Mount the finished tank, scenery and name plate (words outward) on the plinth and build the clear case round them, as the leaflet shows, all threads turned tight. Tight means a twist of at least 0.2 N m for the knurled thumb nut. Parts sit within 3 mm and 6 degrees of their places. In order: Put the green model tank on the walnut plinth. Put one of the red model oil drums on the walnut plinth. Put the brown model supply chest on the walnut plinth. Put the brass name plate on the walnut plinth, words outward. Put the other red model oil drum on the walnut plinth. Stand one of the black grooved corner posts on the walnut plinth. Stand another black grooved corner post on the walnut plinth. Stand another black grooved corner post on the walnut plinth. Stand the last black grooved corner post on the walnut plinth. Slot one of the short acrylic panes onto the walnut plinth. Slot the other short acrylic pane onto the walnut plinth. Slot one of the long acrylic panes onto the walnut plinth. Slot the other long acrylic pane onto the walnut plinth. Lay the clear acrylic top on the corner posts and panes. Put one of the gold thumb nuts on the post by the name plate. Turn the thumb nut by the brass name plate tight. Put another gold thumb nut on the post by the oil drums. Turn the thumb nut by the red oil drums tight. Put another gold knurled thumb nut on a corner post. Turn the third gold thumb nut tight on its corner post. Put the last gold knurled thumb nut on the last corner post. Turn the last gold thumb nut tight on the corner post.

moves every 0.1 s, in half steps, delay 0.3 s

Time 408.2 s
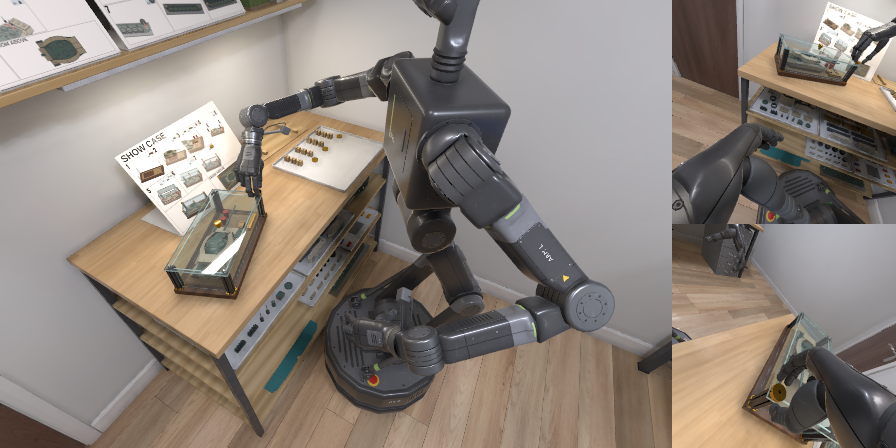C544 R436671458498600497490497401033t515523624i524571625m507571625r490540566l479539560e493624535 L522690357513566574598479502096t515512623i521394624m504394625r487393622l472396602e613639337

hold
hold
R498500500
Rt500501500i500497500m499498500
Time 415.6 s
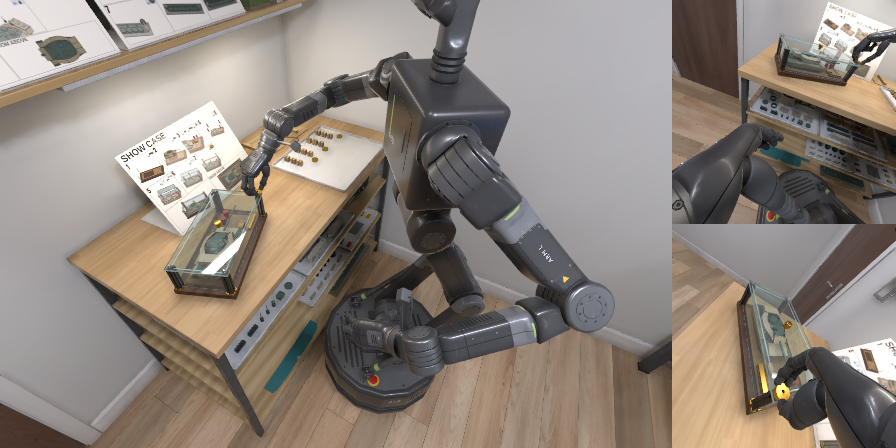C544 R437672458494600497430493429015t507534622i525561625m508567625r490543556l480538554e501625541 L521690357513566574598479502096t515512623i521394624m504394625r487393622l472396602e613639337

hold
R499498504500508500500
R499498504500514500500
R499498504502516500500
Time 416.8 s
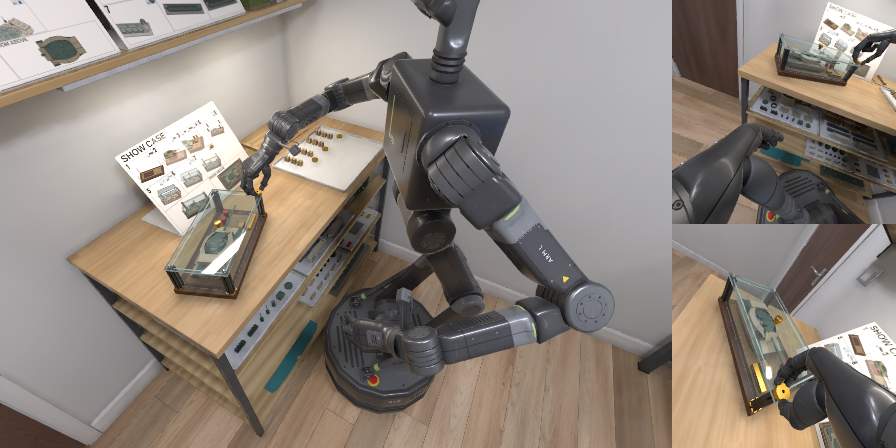C544 R437672457493600497419493442014t506534622i526560625m507567626r490543556l480538554e502628540 L521690357513566574598479502096t515512623i521394624m504394625r487393622l472396602e613639337

R499498504500516500500
hold
hold
hold
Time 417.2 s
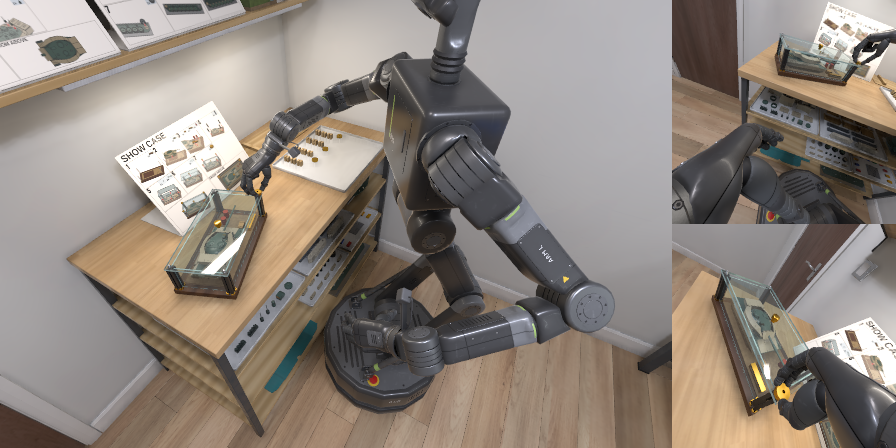C544 R437672457493600498415493448014t506534622i526560625m508568626r490543556l480538554e502629539 L522690357513566574598479502096t515512623i521394624m504394625r487393622l472396602e613639337

R497498504502508500500
R497498504502514500500
R499498504502516500500
R499498504500516500500
hold
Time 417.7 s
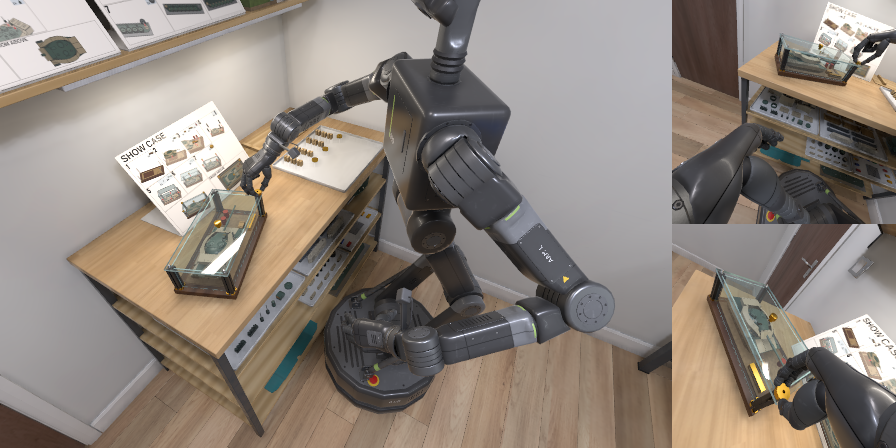C544 R437672457493600498413493451014t506534622i525559625m508568626r490543556l480538554e502630538 L522690357513566574598479502096t515512623i521394624m504394625r487393622l472396602e613639337

hold
hold
R497498506502508500500
R497498506502514498500e495500495
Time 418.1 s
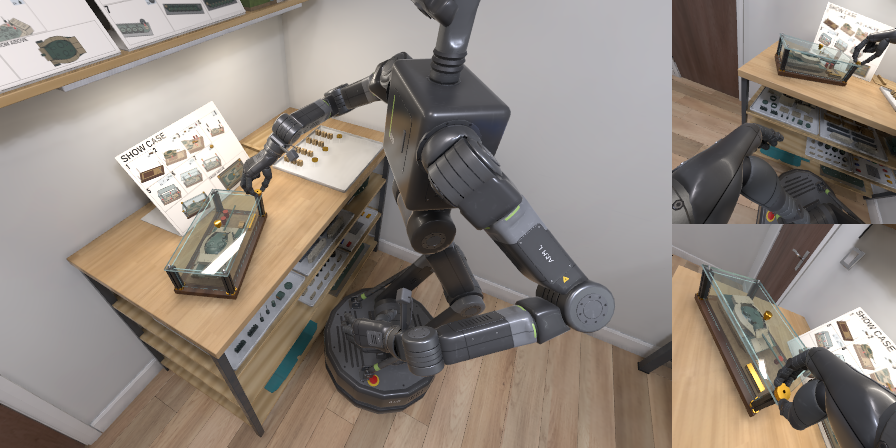C544 R437672457492600498409492459014t506534622i525559624m508568626r490543556l480538554e502632537 L521690357513566574598479502096t515512623i521394624m504394625r487393622l472396602e613639337

R497498504502516498500
R497498504500516500500
hold
hold
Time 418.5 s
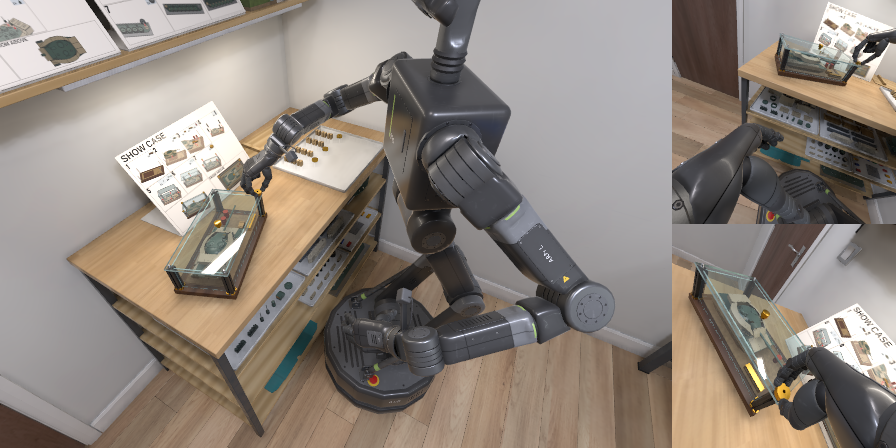C544 R437672457493600499407493463014t506535622i525559624m508568626r490543556l480538554e501632536 L522690357513566574598479502096t515512623i521394624m504394625r487393622l472396602e613639337

hold
R497500506502508500500
R497500506502514500500
R497498506502516500500
R497498506502516498500
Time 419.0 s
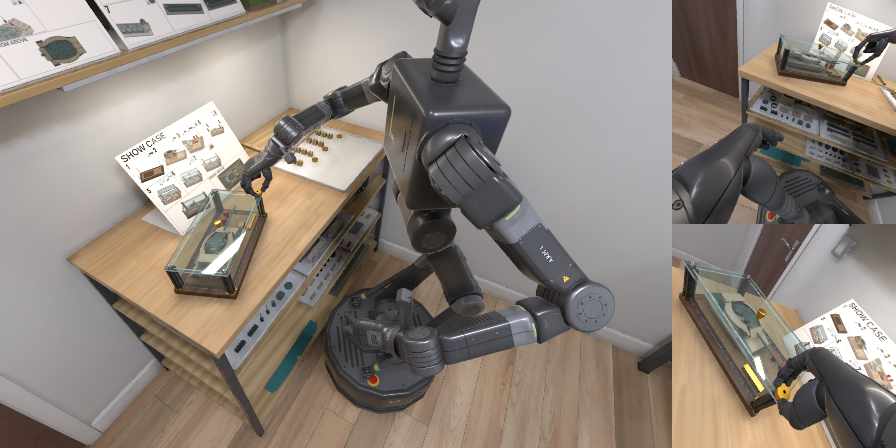C544 R437672457492600499406492468014t507534622i525558624m508568626r490543556l480538554e501633535 L522690357513566574598479502096t515512623i521394624m504394625r487393622l472396602e613639337

hold
R497498508500506500500
hold
hold
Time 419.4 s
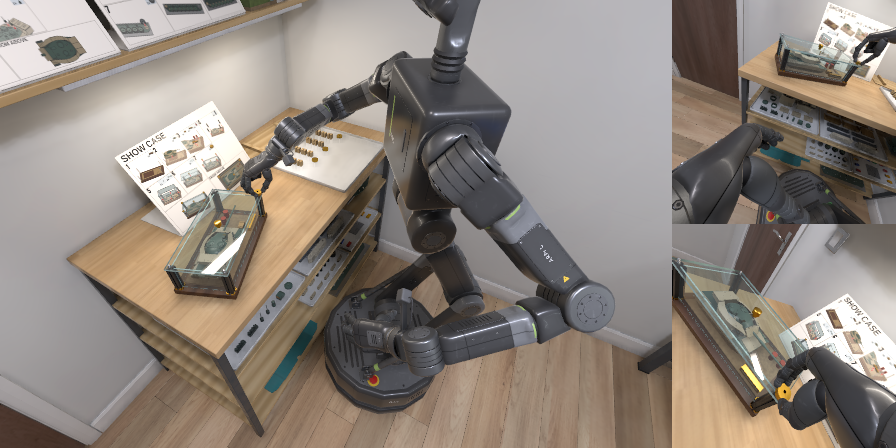C544 R437672456493600500403493476014t507534622i525558624m508569626r490543556l480538554e500635533 L522690356513566574598479502096t515512623i521394624m504394625r487393622l472396602e613639337

R496500513t499522489l500500501
Rt495515492i498492496
Rt497508496i499496498m499490496l500500501
Rt500501500i500500501m500500501l500500499
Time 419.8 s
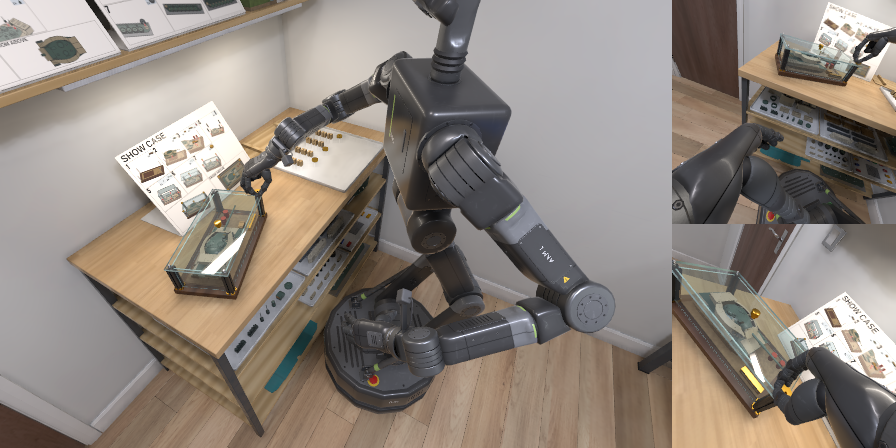C544 R437672456492600499403492478003t521543620i523554623m507568626r490543556l480538554e500636532 L522690356513566574598479502096t515512623i521394624m504394625r487393622l472396602e613639337

Rt500499500i500501500m500501500
Rt500498500i500501500m500501500
Rt499498500i500501499m500501499l501500500
Rt499497500i500502499m500502499
Rt496485503i500512501m500506499r500498503l501500502
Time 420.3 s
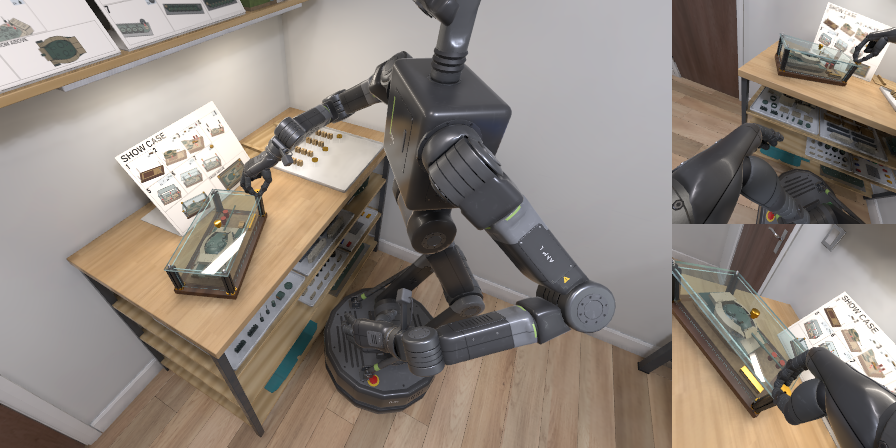C544 R437672456492600499403492478005t523543620i524556624m508570627r490543556l479538554e500635532 L522690357513566574598479502096t515512623i521394624m504394625r487393622l472396602e613639337

Rt493479505i500516502m499505499r500498506
Rt491477504i500516502m499502499r500499505l500501504
Rt495489502i498510501m499497500r500499503
Rt499498501i499501501r500500502l500500502
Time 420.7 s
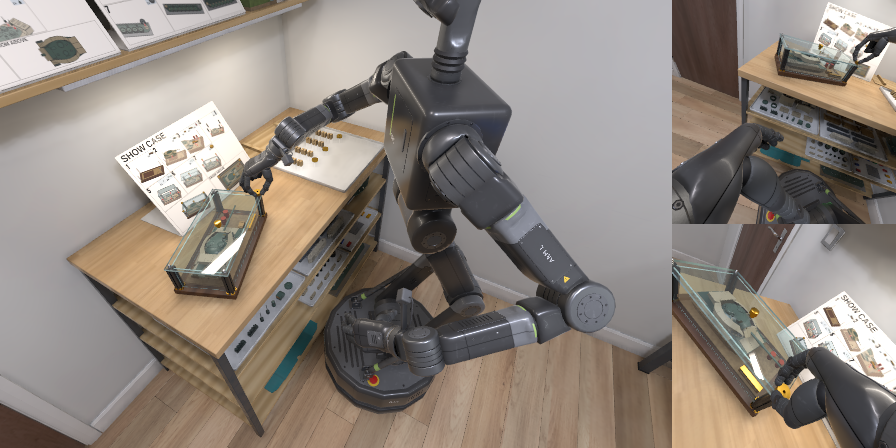C544 R437672457492600500403492479020t521534621i525564624m508575626r490542557l479538555e500635533 L522690357513566574598479502096t515512623i521394624m504394625r487393622l472396602e613639337

Rt501503500i499497500m500497500r500500502l500500502
Ri500496500r500500502
Rr500500502l500501501
R498498500r500500502
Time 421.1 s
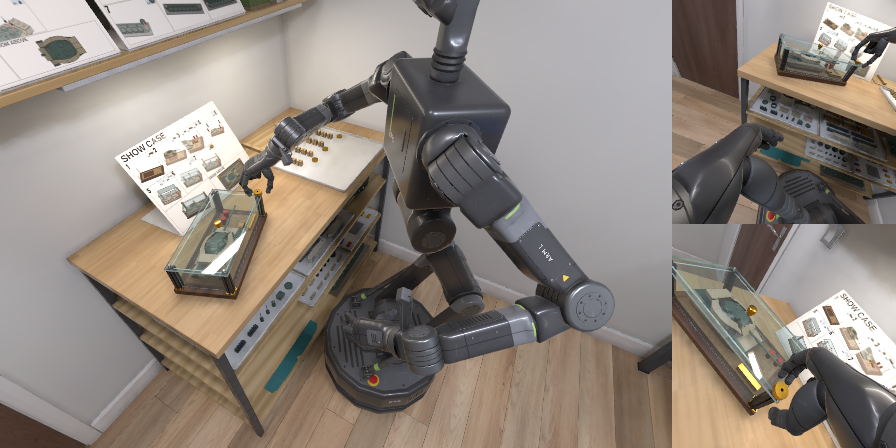C544 R437672458493600500403493479040t515519625i524575625m506573626r490541562l479538558e501635533 L522690357513566574598479502096t515512623i521394624m504394625r487393622l472396602e613639337

R498494500r500500502
R498490500
R498490500
R498492500
hold
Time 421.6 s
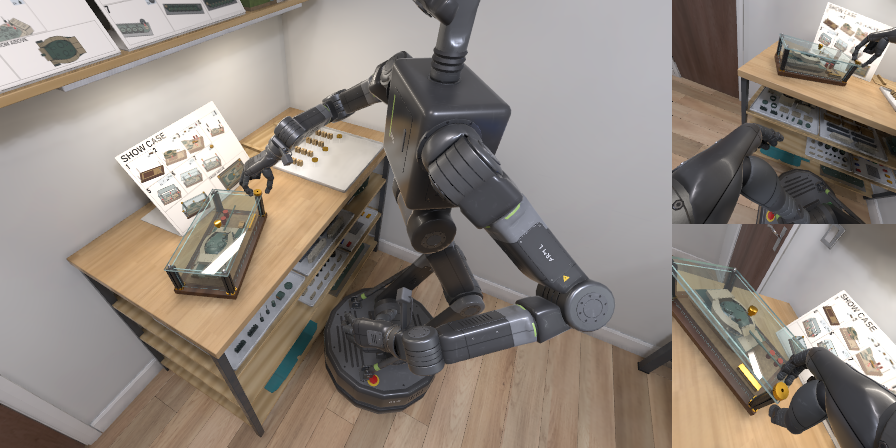C544 R437672457493600500403493479036t515521624i524572625m507573625r490541565l479539559e500635533 L522690357513566574598479502096t515512623i521394624m504394625r487393622l472396602e613639337

hold
hold
R498488500
R498476500
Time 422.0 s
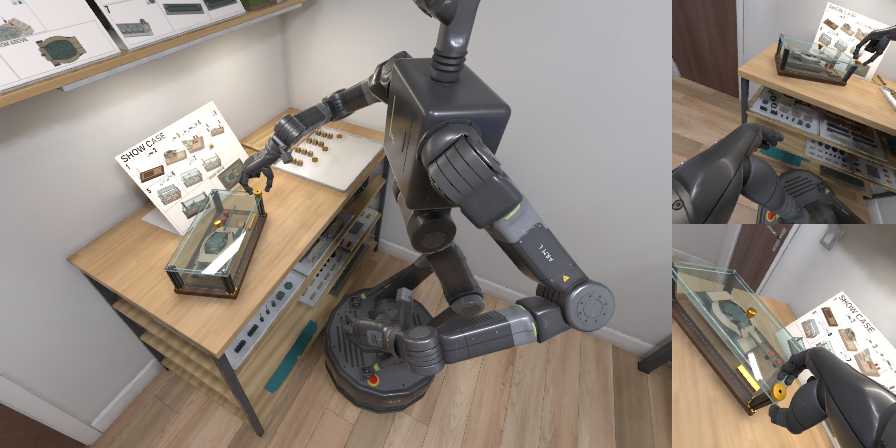C544 R437670457493600500403493479036t515521624i524572625m507573625r490541566l479539559e500635533 L522690357513566574598479502096t515512623i521394624m504394625r487393622l472396602e613639337

R498468500
R500472500
R498482500
R498492500
hold
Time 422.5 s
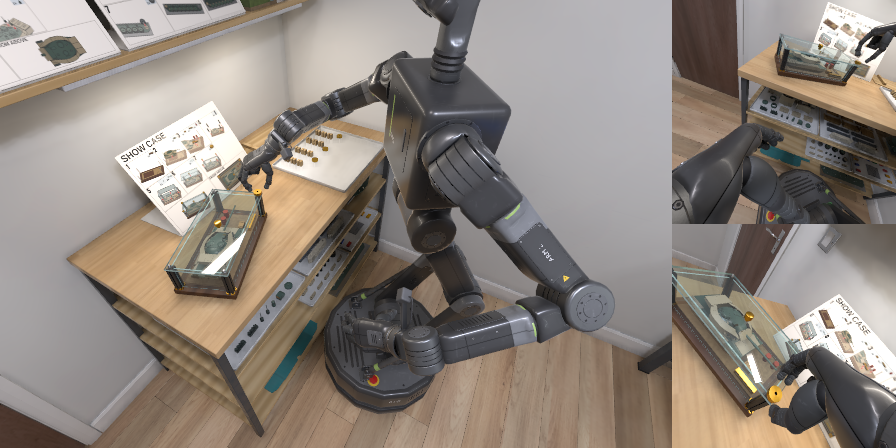C544 R437666457492600500403493479036t515521624i524572625m507573625r490541566l479539559e499634533 L522690357513566574598479502096t515512623i521394624m504394625r487393622l472396602e613639337

hold
Rt500499500i500501500m500501500
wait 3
R498500500500492500500
R496500501500484500500
R496502502500476500500
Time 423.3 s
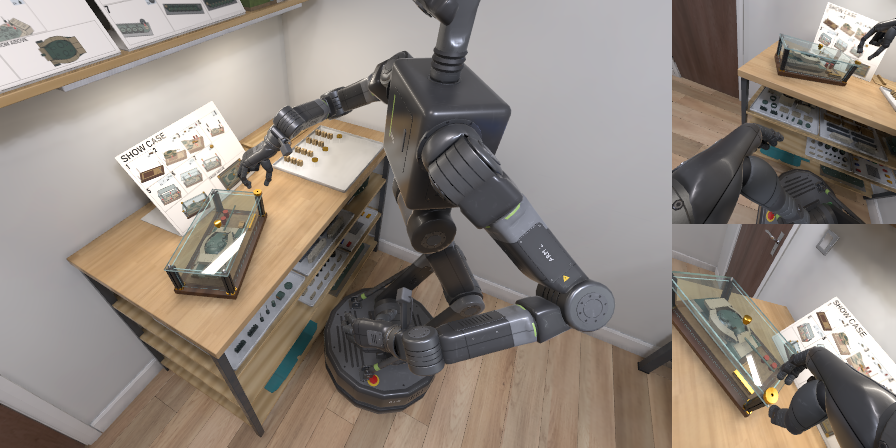C544 R437664457493600500403493479037t515521624i524573625m507573625r490541566l479539559e498633533 L522690357513566574598479502096t515512623i521394624m504394625r487393622l472396602e613639337

R496502501500468498500
R496502501500464498500
R494502501502462498500
R496504501502462498500
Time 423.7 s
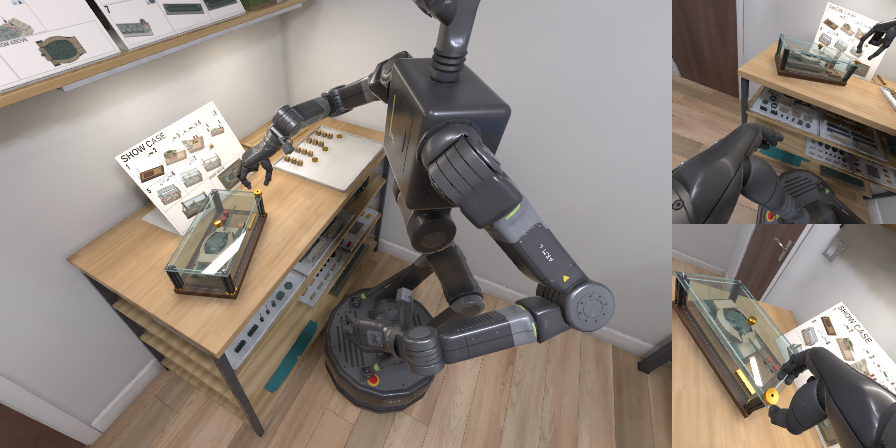C544 R437664457493600500405493470038t515521624i524573625m507573625r490541566l479539559e499631535 L522690357513566574598479502096t515512623i521394624m504394625r487393622l472396602e613639337

R496504501500462498500
R498504500500462498500
R496504501500464498500
R496502501500464500500
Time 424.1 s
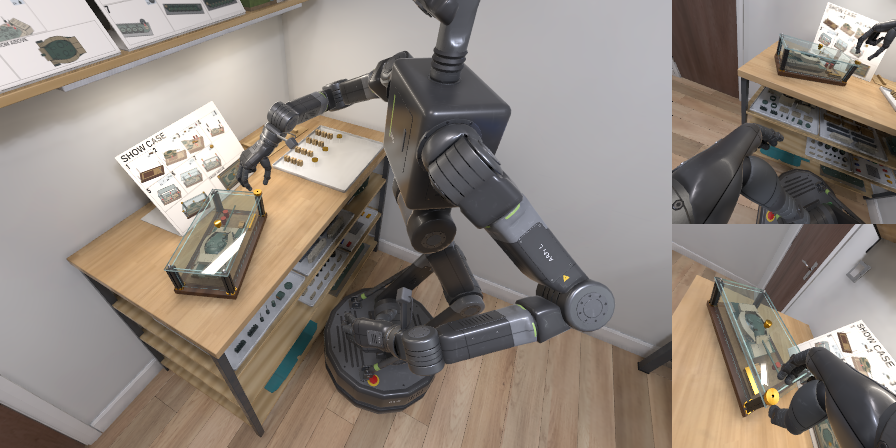C544 R437665457494600499418495443038t515521624i524573625m507573625r490541566l479539559e500626539 L522690357513566574598479502096t515512623i521394624m504394625r487393622l472396602e613639337

R496502501500464500500
R496502501500462498500
R496502501500462498500
R496502501500462498500
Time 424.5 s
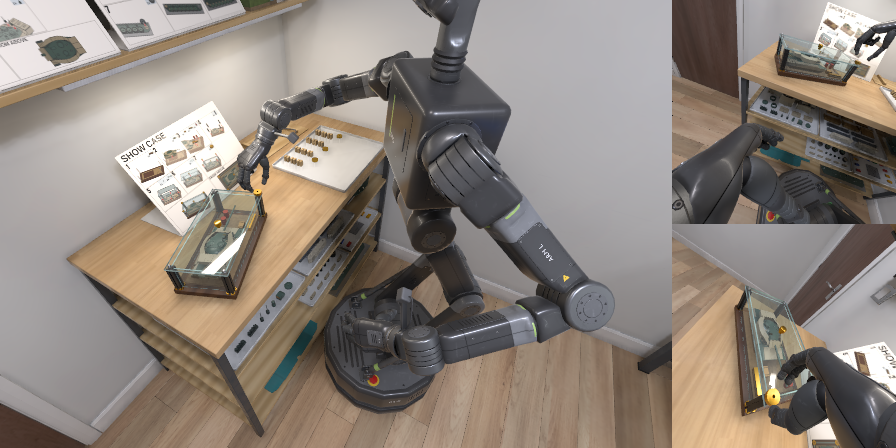C544 R436666457496600498432495426038t515521624i524573625m507573625r490541566l479539559e499624540 L522690357513566574598479502096t515512623i521394624m504394625r487393622l472396602e613639337

R496502499500464500500
R496502499500464500500e483494490
R496504501500462498500
R496504501500462498500
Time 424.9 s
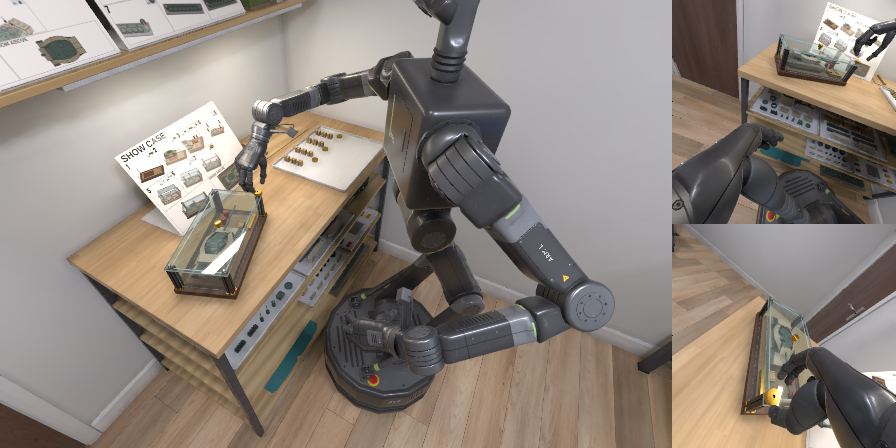C544 R436666457497600497454496411038t515521624i524573625m507573625r490541566l479539559e498623539 L522690357513566574598479502096t515512623i521394624m504394625r487393622l472396602e613639337

R496508501502464498500
R496522501502476500500
R498534500502488500500
R500530500
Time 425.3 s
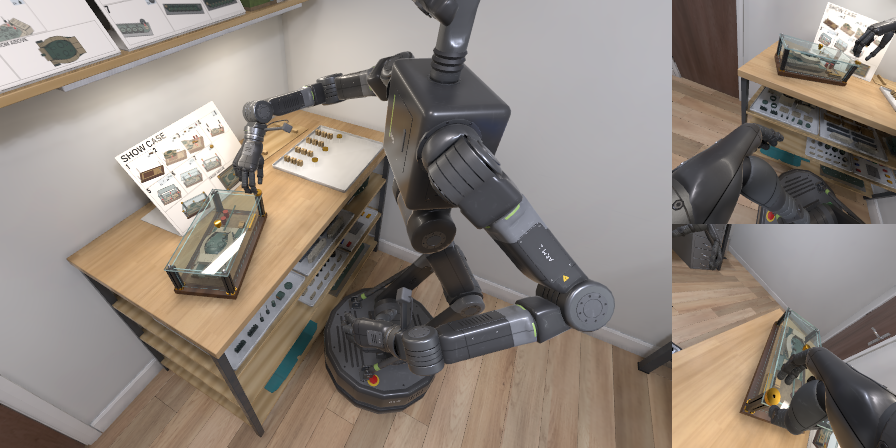C544 R436667457499600496481496402038t515521624i524573625m507573625r490541566l479539559e493623536 L522690357513566574598479502096t515512623i521394624m504394625r487393622l472396602e613639337

hold
hold
hold
R500490502500500502500
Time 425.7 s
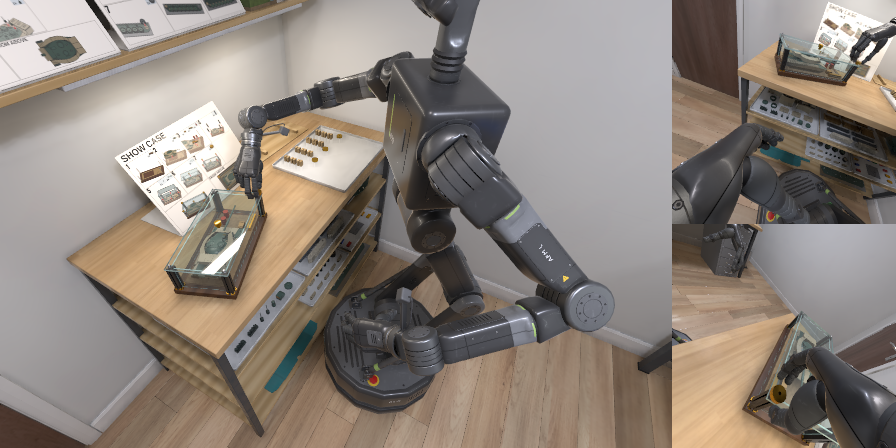C544 R436672457500600497490497401038t515521624i524573625m507573625r490541566l479539559e493624534 L521690357513566574598479502096t515512623i521394624m504394625r487393622l472396602e613639337

R501482504501500504500
R501484504
hold
hold
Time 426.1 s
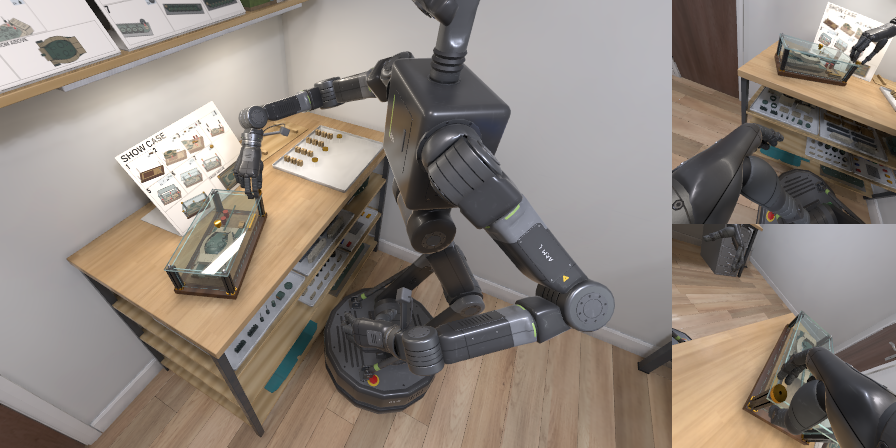C544 R436671458498600497490497401038t515521624i524573625m507573625r490541566l479539559e493624535 L521690357513566574598479502096t515512623i521394624m504394625r487393622l472396602e613639337

R498500500
hold
R498504500t500502500i500499500m500499500
R498508500t500509499i500496500m500495499r500500499l500500499
R498512500t500502500i500499500m500499500r500500501l501500500
R498510500t500509498i500495499m500495498r500500499l500500499
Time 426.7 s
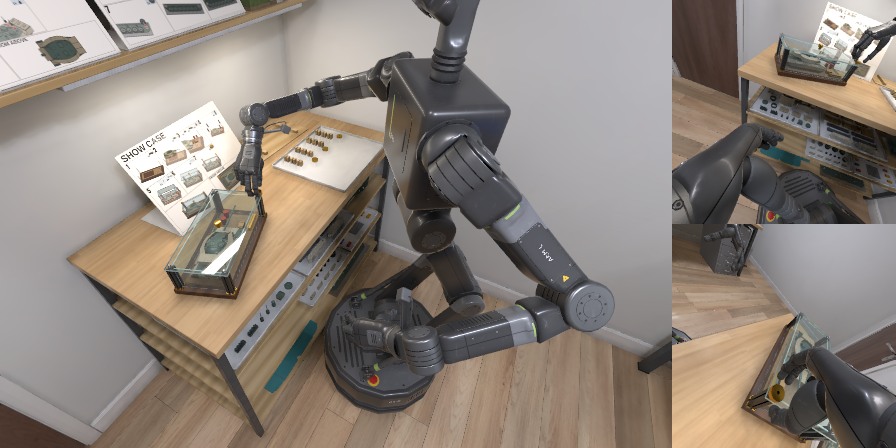C544 R436670458498600497489497401037t515521624i524573625m507573625r490541566l479539559e493624535 L522690357513566574598479502096t515512623i521394624m504394625r487393622l472396602e613639337

Rt500497500i501500500m500501500r500500501l500500501
Ri500501500
Rt500495501m500502501
hold
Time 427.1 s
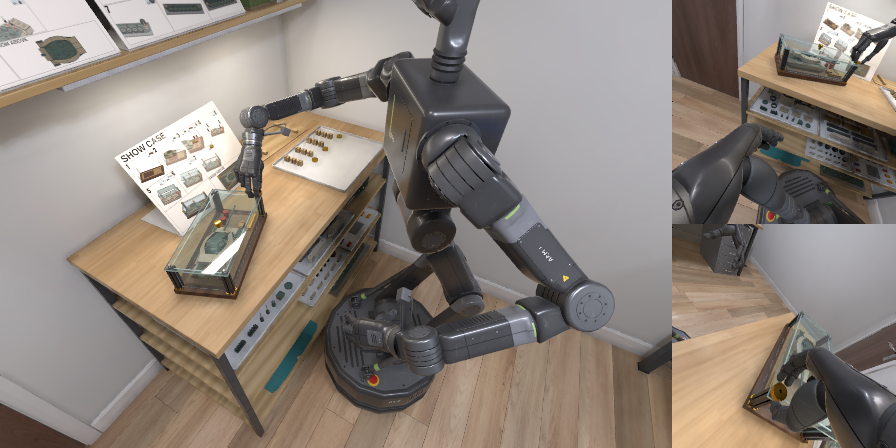C544 R436672458498600497489497401027t515528623i524569625m507569624r490540565l479539559e493624535 L522690357513566574598479502096t515512623i521394624m504394625r487393622l472396602e613639337

hold
Rt500504500i500496500m500496500
Rt500505500
Ri500496500m500495500
Ri500499500m500499500
Rt501510498i499495499m499495499r500500498l501500498
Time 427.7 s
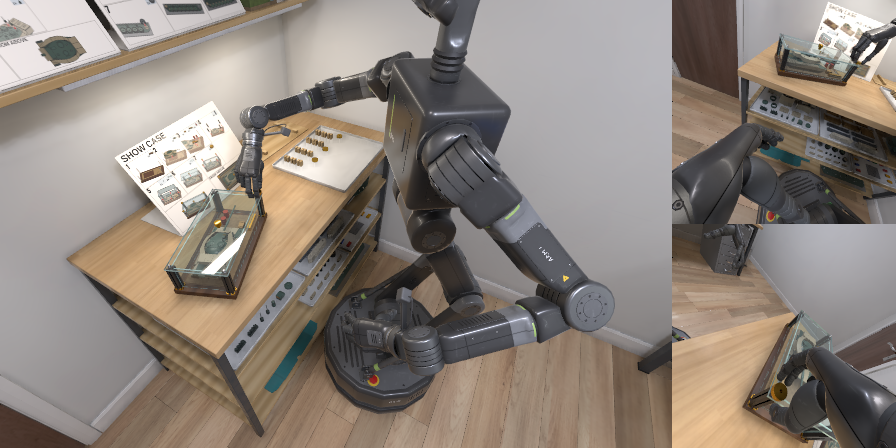C544 R436672458498600497489497401029t515525624i524569625m507569625r490540566l478539560e493624535 L522690357513566574598479502096t515512623i521394624m504394625r487393622l472396602e613639337

Rt501518495i499491498m499492497r500500497l501500497
hold
Rt501508498i500495499m500495499r500500497l501500497
Rt500504499i500497499m500497499r500500497
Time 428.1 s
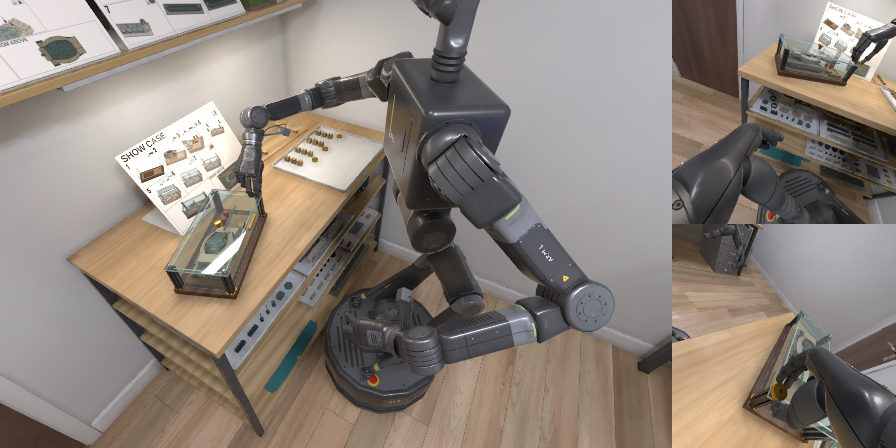C544 R436672458498600497489497401022t515529624i523567625m506566625r490540566l479539560e493624535 L522690357513566574598479502096t515512623i521394624m504394625r487393622l472396602e613639337

Rt500503500i500498500m500498500l500500498
Rt500501500m500499500r499500497l500500498
Rt500504499m500498499r499501498l500501499
Rt501515495i499492498m500493497l500501499
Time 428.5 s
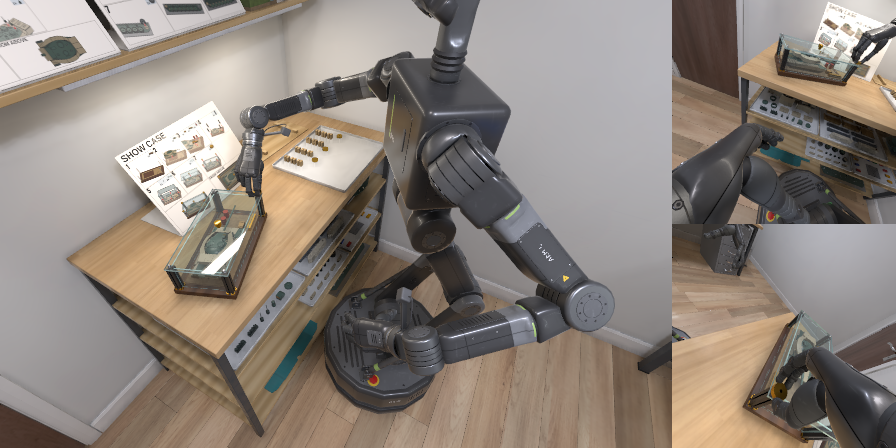C544 R436672458498600497489497401019t515531624i524566625m506565625r491540562l480539556e493624535 L522690357513566574598479502096t515512623i521394624m504394625r487393622l472396602e613639337

Rt503526489i498486495m500487494
Rt504531486i497483494m500485493r500501498l500501499
Rl500501498
Rt504531487i497483494m499484494r500501498
Rr500501498l500501498
hold
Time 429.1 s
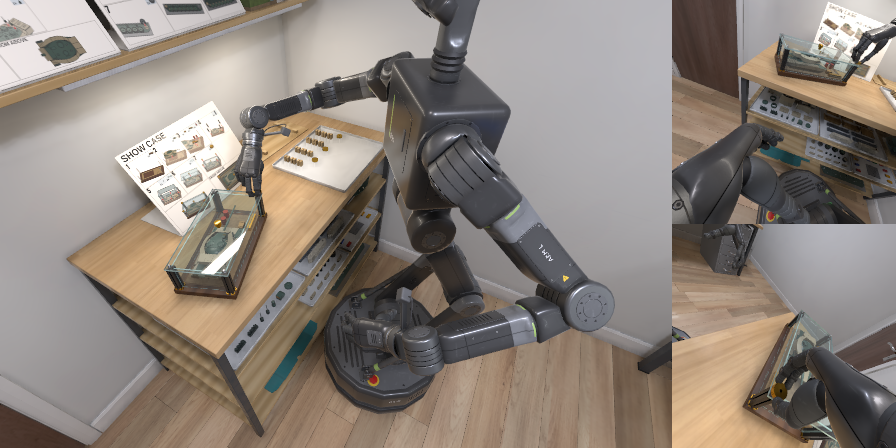C544 R436672458498600497489497401017t515532623i524565625m507564624r490542558l478541552e493624535 L522690357513566574598479502096t515512623i521394624m504394625r487393622l472396602e613639337

hold
Rt504531486m500485493r500501499l502498502
hold
Rl501498502
Rl501498502
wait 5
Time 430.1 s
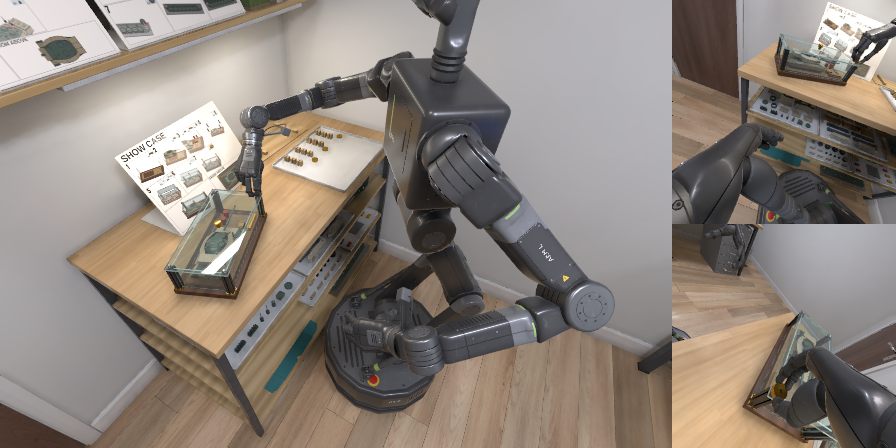C544 R436672458498600497490497401017t515532624i524565625m505564625r490543556l480538554e493624535 L522690357513566574598479502096t515512623i521394624m504394625r487393622l472396602e613639337

R500500500500506500500
R500500500498512500500
R502500500498516500500
R502500500498518498500
R502500500500518498500
R502498500500518500500
R502500500500518500500
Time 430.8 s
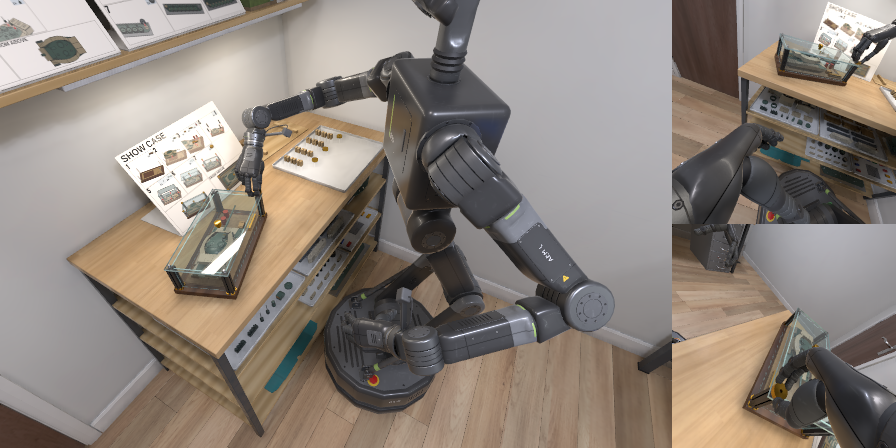C544 R436672458497600497482496402017t514532623i524565625m506564625r490543556l480538554e495624536 L522690357513566574598479502096t515512623i521394624m504394625r487393622l472396602e613639337

R502500500498518500500
R502498500498518500500
R502498500500516500500
R500498500500510500500
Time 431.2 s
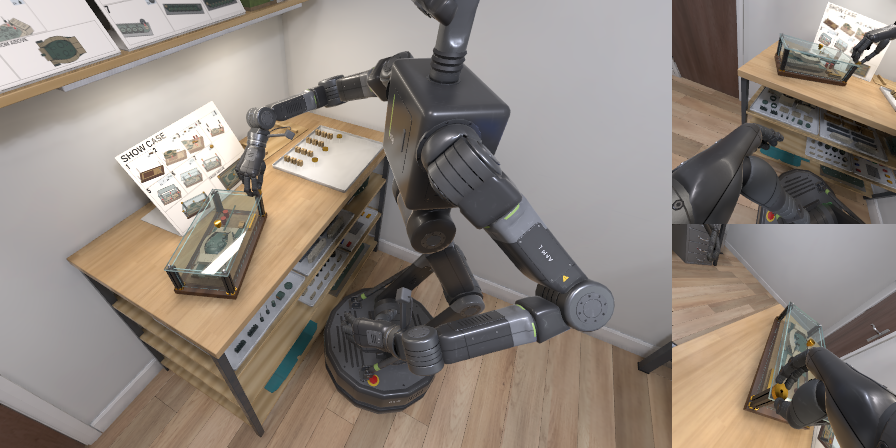C544 R436672458497600497471496404017t511533623i524564625m506565625r490543556l480538554e497624538 L521690357513566574598479502096t515512623i521394624m504394625r487393622l472396602e613639337

hold
R500498502500502500500
hold
hold
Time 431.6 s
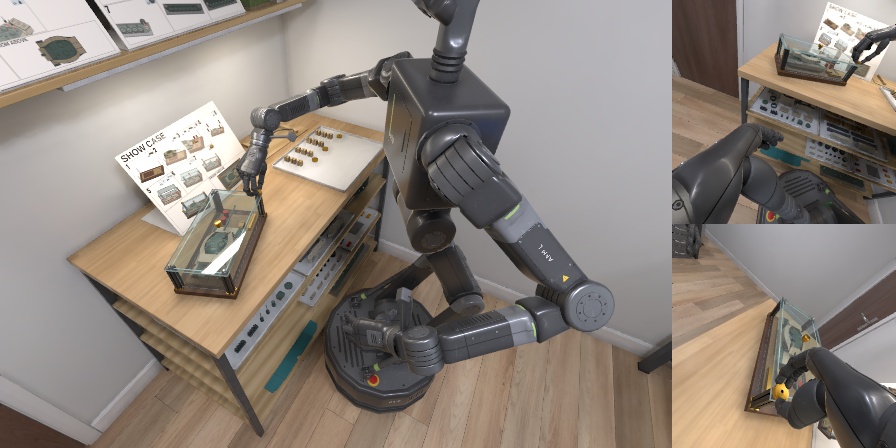C544 R436672458497600496462495408017t510533623i524564625m506566625r490543556l480538554e498624539 L521690357513566574598479502096t515512623i521394624m504394625r487393622l472396602e613639337

hold
R500500502500508500500
R500500502500516500500
R500500502500520500500
R500500502500520500500
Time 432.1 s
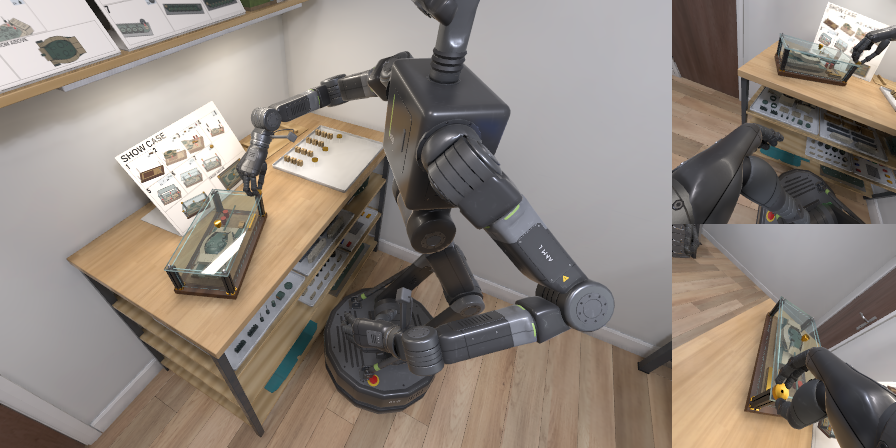C544 R436672458496600496461495408017t510533623i524564625m506566625r490543556l480538554e498624539 L521690357513566574598479502096t515512623i521394624m504394625r487393622l472396602e613639337

R499500504500520500500
R499498504500518500500e505494507
R499498504500512500500
hold
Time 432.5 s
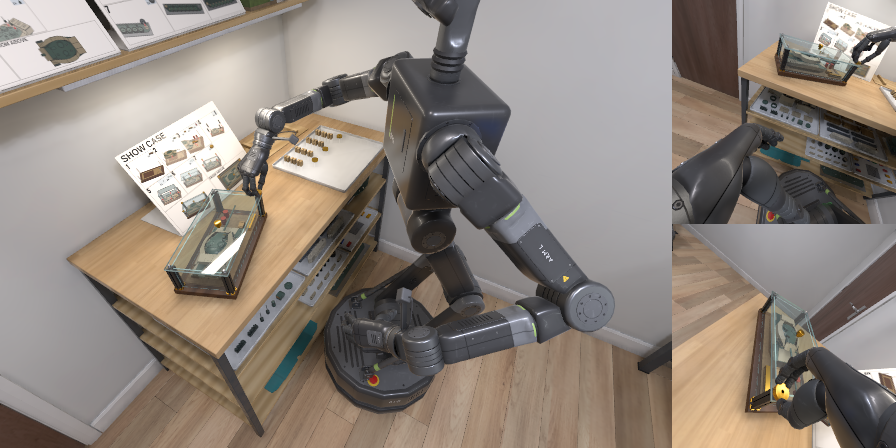C544 R437672458496600496449495414016t508534623i524563625m506566625r490543556l480538554e500624540 L522690357513566574598479502096t515512623i521394624m504394625r487393622l472396602e613639337

hold
R499498504500508500500
R499498504500514500500
R499498504500516502500
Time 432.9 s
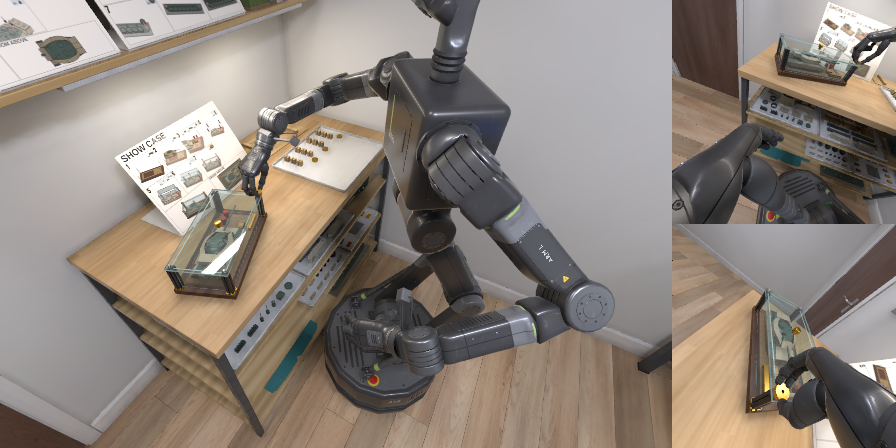C544 R437672458496600496444494417016t507534622i524563625m506567625r490543556l480538554e500624541 L521690357513566574598479502096t515512623i521394624m504394625r487393622l472396602e613639337

R501498504500516502500
R501498504500516500500
R499498504500516500500
hold
